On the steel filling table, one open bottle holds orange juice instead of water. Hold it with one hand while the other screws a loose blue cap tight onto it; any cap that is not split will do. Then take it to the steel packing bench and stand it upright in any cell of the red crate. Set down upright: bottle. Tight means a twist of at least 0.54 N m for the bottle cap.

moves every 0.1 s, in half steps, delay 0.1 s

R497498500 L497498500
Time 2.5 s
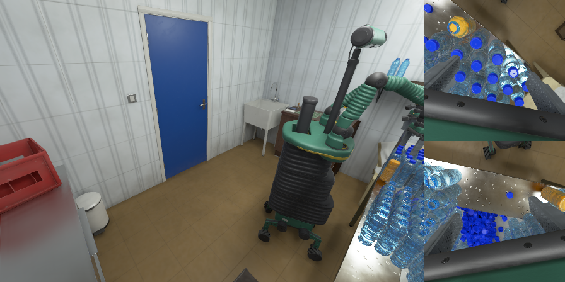C528 R793629475500600500539500592110e722535499 L859630541500600500539500592110e789550574

B498501495
B494504481
L496496502 B488509464
R494494505 B484513450
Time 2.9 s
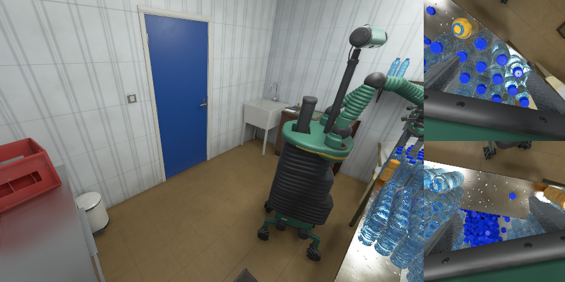C528 R789630473500600500543500590110e720536500 L858630536500600500543500590110e789550573

B481515441
B480515438
B481514441
B484512450
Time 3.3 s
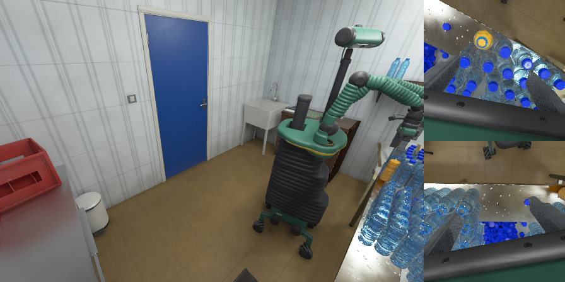C528 R768629471500600500558500582110e706535509 L846630521500600500558500582110e786550569

B488508465
B494503483
hold
hold
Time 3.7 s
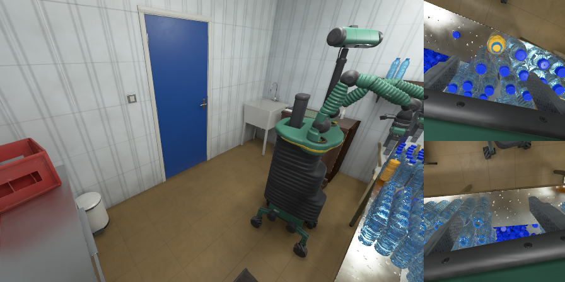C528 R758629472500600500565500576110e698536515 L841630515500600500565500576110e784550567

hold
hold
hold
hold
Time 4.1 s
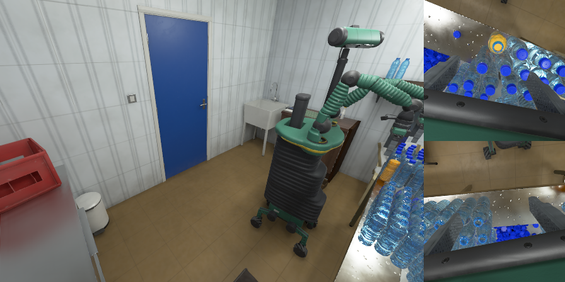C528 R758629471500600500565500576110e698536515 L841630514500600500565500576110e784550567

hold
hold
hold
hold
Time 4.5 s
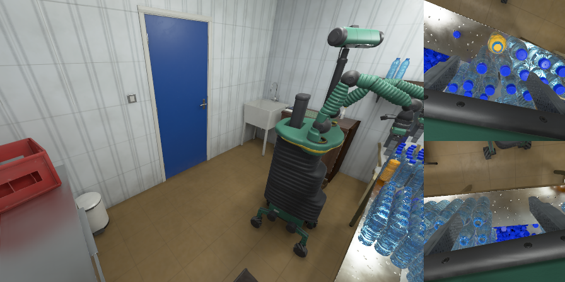C528 R758629471500600500565500576110e698535515 L841630514500600500565500576110e784550567

hold
Le512502507
Le518502514
Le521504517
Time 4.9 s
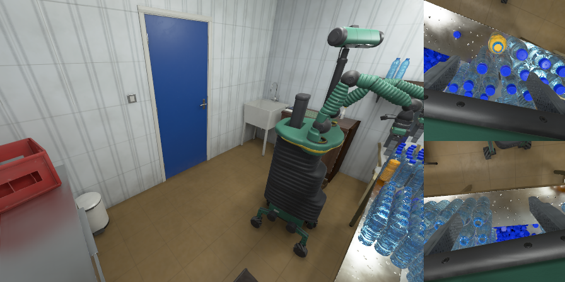C528 R758629471500600500565500576110e698535515 L841630514500600500565500576110e785550567

Le520506515
hold
hold
hold
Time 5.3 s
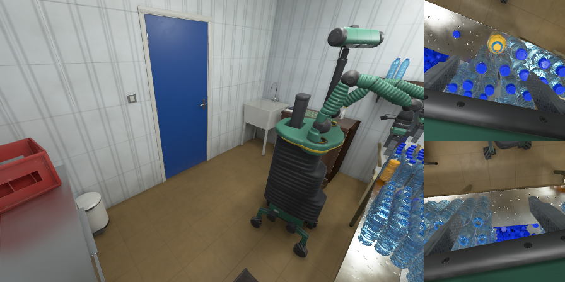C528 R758629471500600500565500576110e698536515 L841630514500600500565500576110e788550571

R508510512497494497460 L490502494500484500460
R521522523493486491500 L485506483500466500500
R531536534490478487500 L478512474500448500500
R539542542489474485500 L474516468500434500500
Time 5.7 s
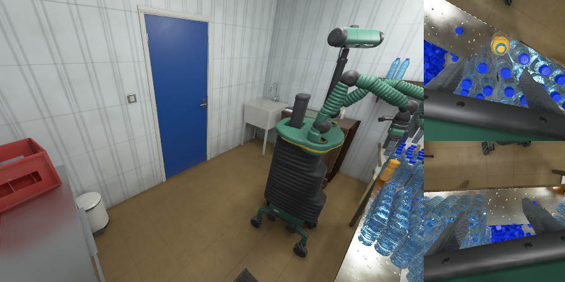C528 R761632473503600498561500579089e698535516 L840631512500600500555500583088e787550569

R545548549489472480500 L469520464500426500500
R548550552487472478500 L468520461498424499500
R552552553488472476500 L468520461499422497500
R554552554489474474500 L468520461500422500500
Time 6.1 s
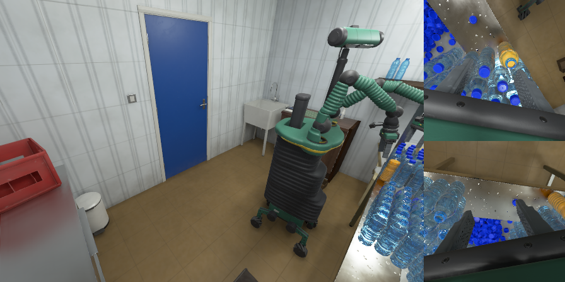C528 R771644484519598491542500591070e698535518 L833636503500600500500500600070e785552564

R558552554490476472500 L470520462500422500500
R562552555490476470500e538508496 L470520462500422500500
R564552556493476469500e551512492 L470522462498422499500
R564552556494478467500 L470526462498422499500
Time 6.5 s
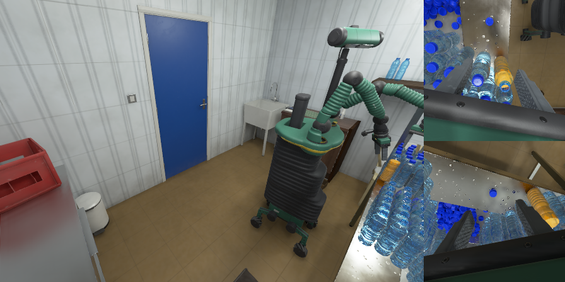C528 R784655495539592490525500597070e703536517 L827641495500600501445499584070e782555557

R564554554493482465500 L468532461498422499500
R563556553493484463500 L468538461500424500500
R555558550495486464500 L470552462500424500500
R547560545496488462500e610568480 L472568463500426500500
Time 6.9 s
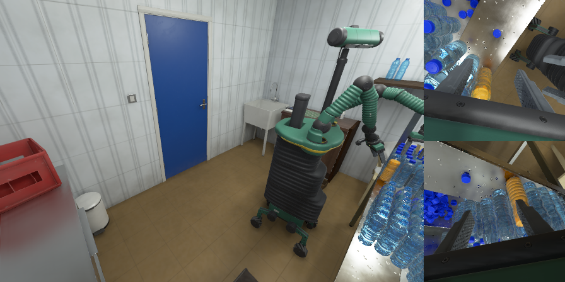C528 R797668506561579492512500599070e719542514 L821649486500600500409499541070e779559549

R534560540496490462500e615586482 L477586471499442497500
R522560537496492462500 L483596482499460497500
R512556533497496460500 L490602492498478499500e513544473
R508552529499498461500 L496604498e522548477
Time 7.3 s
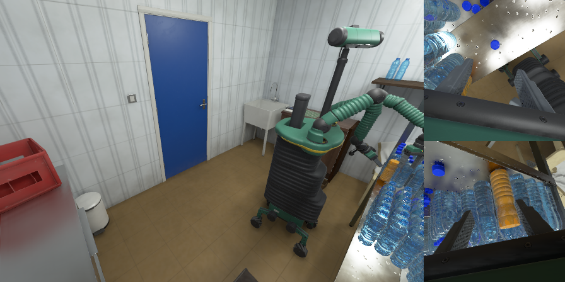C528 R804681514580560495506500600070e742558511 L817668481500600501400500504070e777567541

R501546524499498461500 L499600502e525548480
R494540519498498462500e562644480 L498594504e526548483
R490530515498500469500e538628470 L497578503e524544488
R489520511498502473500e522604477 L497560501e519538490
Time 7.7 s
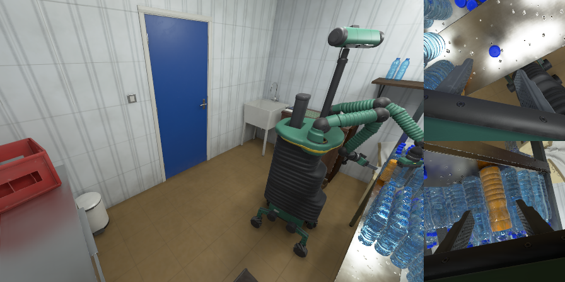C528 R804690519592538496504500600070e759587509 L817690481500600500400500502070e782577537

R491514507498500478500e513578484 L497540501
R491510505500500483500e507558488 L499526502
R494504504499500491500e501536492 L497514501
L497502501
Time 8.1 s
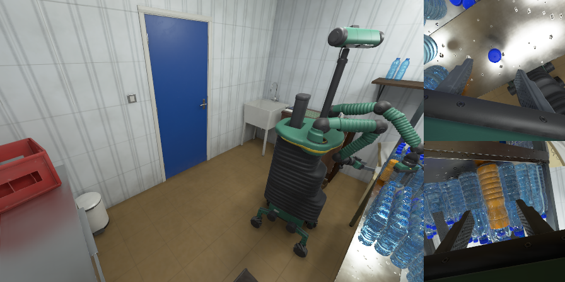C528 R803694520597525495505500600070e762604505 L817698480500600500400500503070e784583535

hold
hold
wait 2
L499496502
R497496501 L497494501
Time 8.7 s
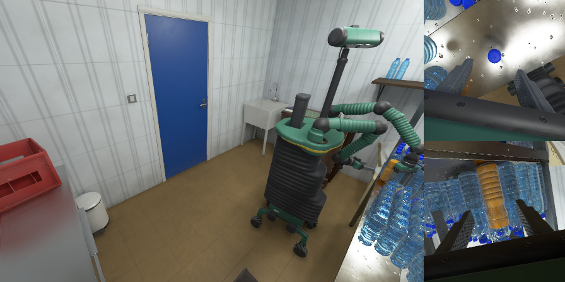C528 R803694520597524495505500600070e762606505 L817699480500600500400500503070e784583535

L497494503
hold
hold
hold
L500514500
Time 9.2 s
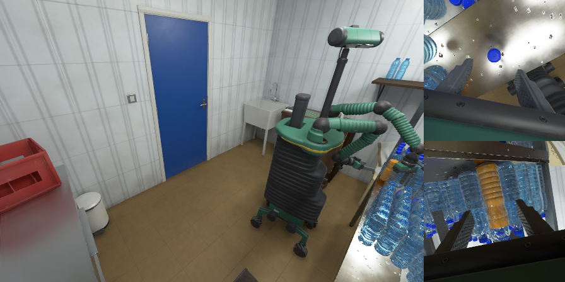C528 R802693520597524495505500600070e762605505 L817698481500600500400500503070e784583535

L500536500
L500556500
R499496502 L498564499
L498562499
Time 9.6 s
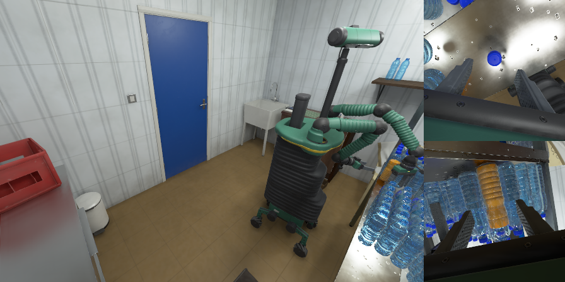C528 R802693520597524495505500600070e762605505 L817705480500600500400500503070e785588533

L498552499
L497540501
L497528501
L500520500
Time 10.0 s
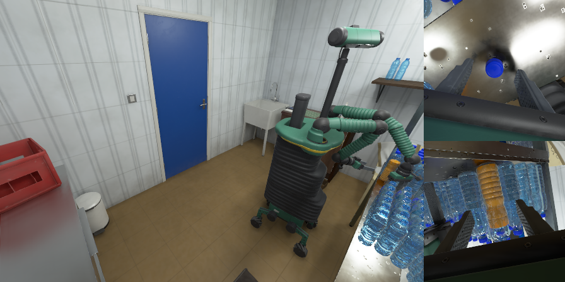C528 R803693520597525495505500600070e762605505 L817717480500600500400500503070e786598531

L499514502500500500460
L499506502500500500460
L499500502500500500460
L497496501498500499460
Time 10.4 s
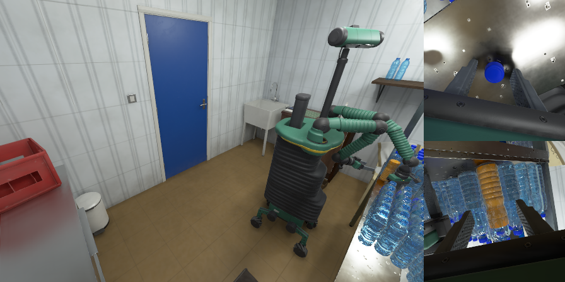C528 R803693520597524495505500600070e762605505 L817721480500600500400500503049e786601531

L497496501498500499466
hold
L499492502
L499464502
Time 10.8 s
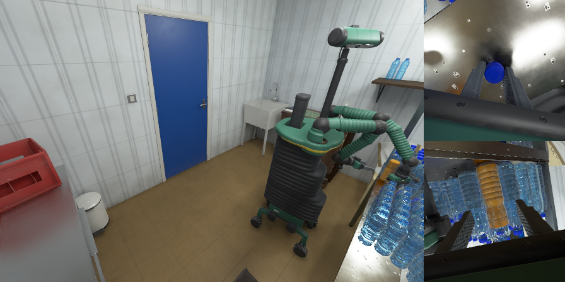C528 R803693520597524495505500600070e762605505 L817721480500600500400500503031e786601531

L499432502
L497398501
L497380503
L497370503
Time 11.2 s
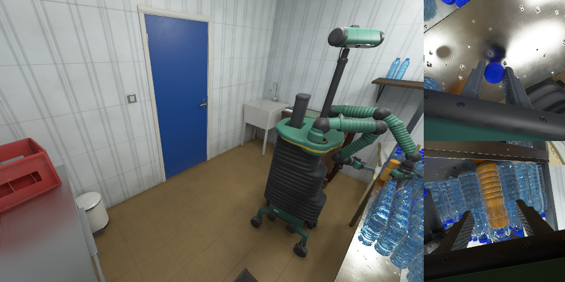C528 R803693520597524495505500600070e762605505 L817709480500600499400500503031e785590533

L499368502504498502500e489432528
L499368502504488502500e489440528
L499368502502480501500e484444528
L498370504502472501500
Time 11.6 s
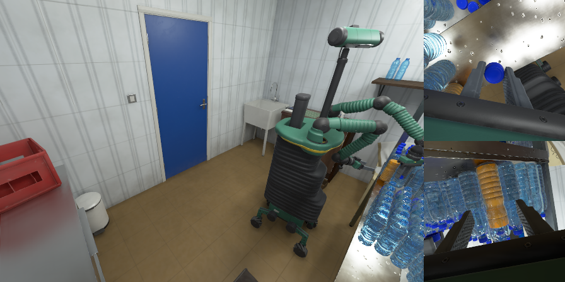C528 R803693520597524495505500600070e762605505 L817685480500600499400500501031e782574539

L502374512502464501500
L521398539502462501500
R504498502 L544426572502464501500
R531498498 L560460596502468501500
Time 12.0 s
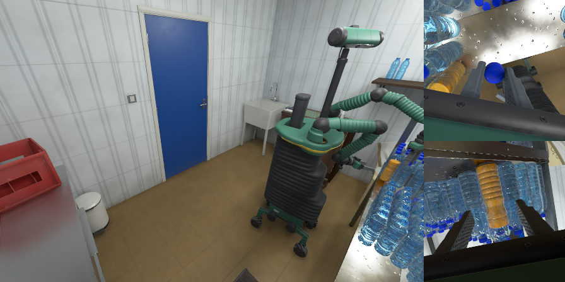C528 R802693520597524495505500600070e762605505 L819657483501600499403500476031e778563545

R562498495 L567484605500472500500
R582498490 L567496605500476500500
R586496490 L562496598502478501500
R573496491 L548496580502482501500
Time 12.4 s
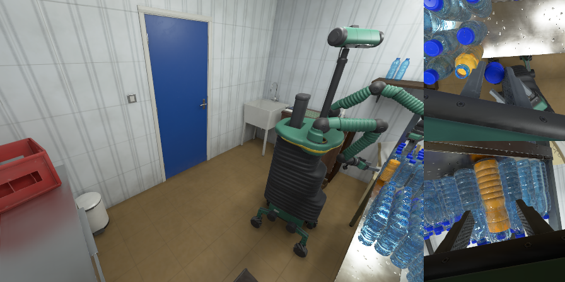C528 R814693519597524495505500600070e761602505 L832652504500600499410500456031e780555556

R552494493 L535496557502488501500
R527496498 L516496530501494498500
L503496510
R496496498 L496496500
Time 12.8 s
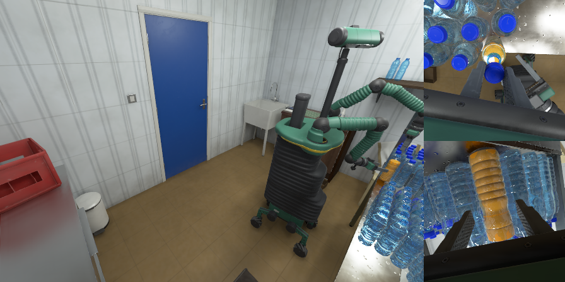C528 R826693518597524495505500600070e761600505 L840652516500600500415499448031e783553560

hold
hold
hold
hold
L496498498
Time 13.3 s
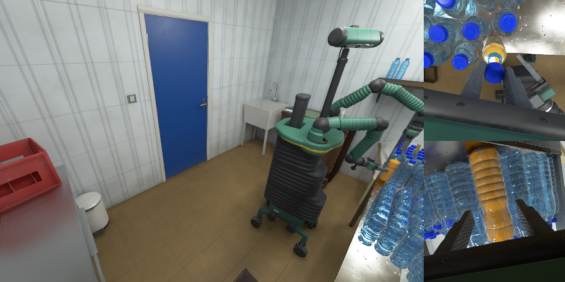C528 R826693518597525495505500600070e761600505 L840652517500600500415500448031e782552560

hold
hold
hold
R527498498 L497502501500496500500
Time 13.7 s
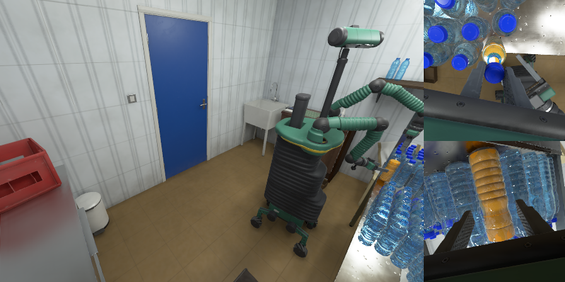C528 R826693518597525495505500600070e761600505 L840652516500600500415500448031e782553560

R554498496 L497508501500494500500
R562498495 L497512501500494500500
R554498496 L497514501500494500500
R541498495 L498512499500494500500
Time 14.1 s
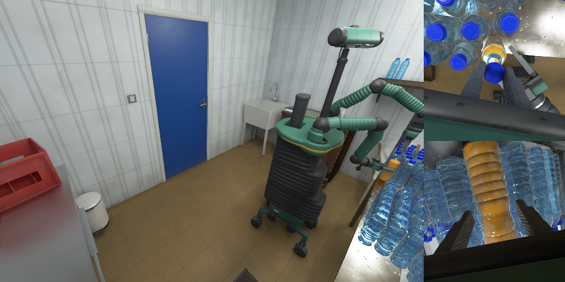C528 R837693517597524495505500600070e761600506 L840655517500600500417500444031e783553559

R529496497 L498510499500494500500
hold
R503496499 L496500500
R498496499
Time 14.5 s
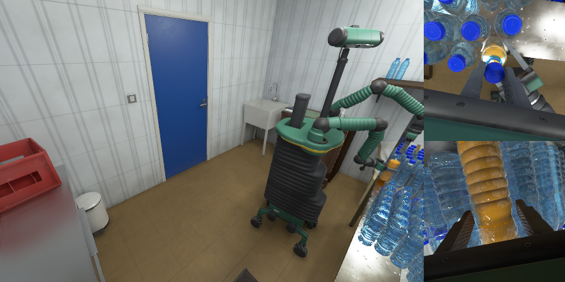C528 R842694517597524495505500600070e762601506 L840657516500600500419500442031e783554558

R498496499501500498474
hold
hold
hold
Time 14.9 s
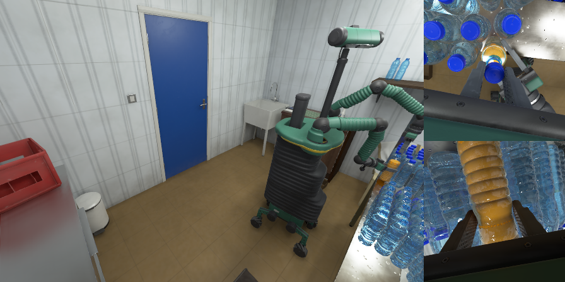C528 R842693517597524495505500600057e762601506 L840657516500600500419500442031e783554558

hold
hold
hold
hold
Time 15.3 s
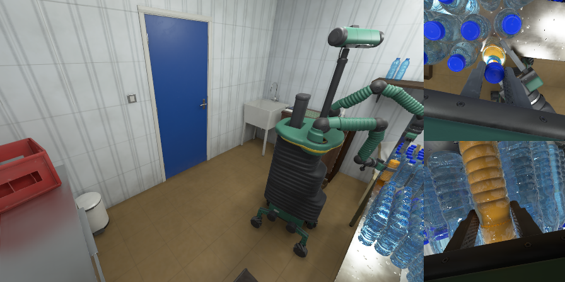C528 R842693517597524495505500600052e762601506 L840657516500600500419500442031e783554559

hold
hold
R496498498
hold
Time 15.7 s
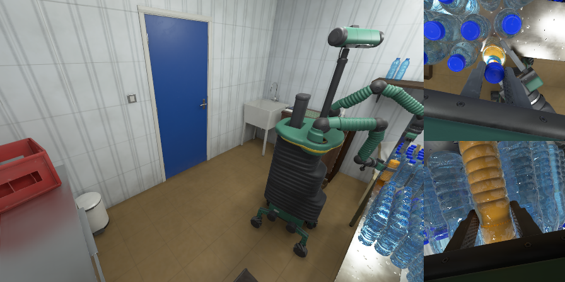C528 R842693517597524495505500600052e762601506 L840657517500600500419500442031e783554558

hold
L497514501
L499528502
L499530502
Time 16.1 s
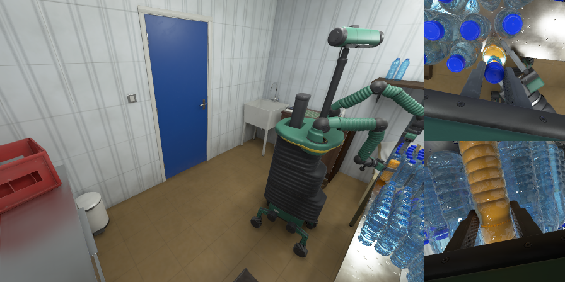C528 R842693517597524495505500600052e762601506 L840659517500600500419500442031e784555558

L497520501
L496514500
L496512498
L496512498
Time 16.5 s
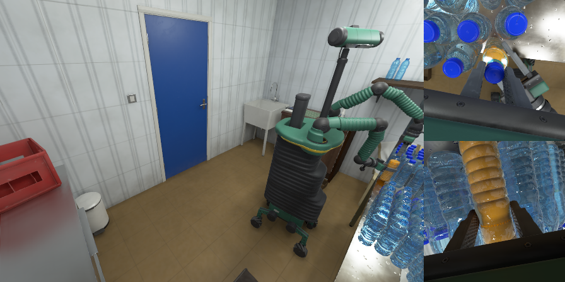C528 R842693517597524495505500600052e762601506 L840664517500600500419500442031e785556557

L498514499
L498514499
hold
hold
